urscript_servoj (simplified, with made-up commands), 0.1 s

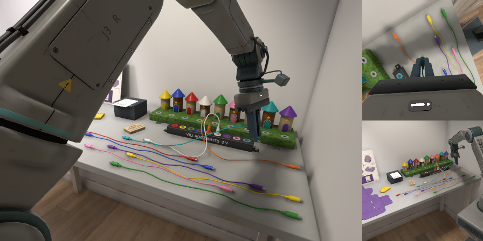R joints 17 40 -11 81 -9 63 -78, 565 -295 974, -15 -22 -96, -83 56 0, 10. Torso joints 511. Base. Camera -2 -196 1228, 90 19 -38, 22 -98 3
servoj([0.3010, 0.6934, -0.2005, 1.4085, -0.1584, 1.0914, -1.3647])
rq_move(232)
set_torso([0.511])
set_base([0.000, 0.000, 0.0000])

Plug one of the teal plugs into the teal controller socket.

servoj([0.4216, 0.7137, -0.1145, 1.2911, 0.0463, 1.1495, -1.3786])
rq_move(255)
